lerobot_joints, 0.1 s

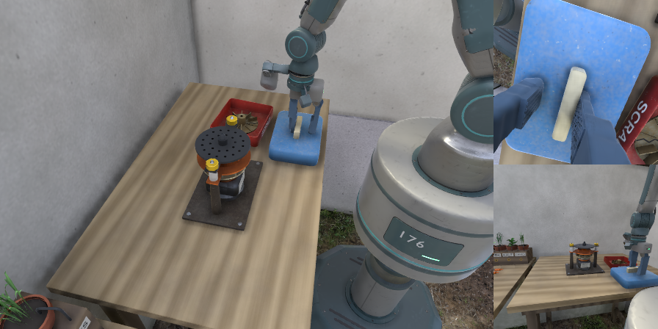R joints 94 27 131 0 23 67, 2 -396 53, 0 1 -100, 32 -95 -1, 38. Torso joints 163. Base. Camera 711 -124 620, -61 -38 -69, -52 85 0
{"j1.pos": 94.1, "j2.pos": 26.7, "j3.pos": 130.9, "j4.pos": 0.0, "j5.pos": 22.6, "j6.pos": 67.5, "grip.pos": 42, "t1.pos": 162.9, "forward.pos": 0.0, "left.pos": 0.0, "turn_left.pos": 0.0}

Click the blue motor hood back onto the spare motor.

{"j1.pos": 94.2, "j2.pos": 26.7, "j3.pos": 130.9, "j4.pos": 0.0, "j5.pos": 22.7, "j6.pos": 67.5, "grip.pos": 0, "t1.pos": 162.9, "forward.pos": 0.0, "left.pos": -0.1, "turn_left.pos": 0.0}
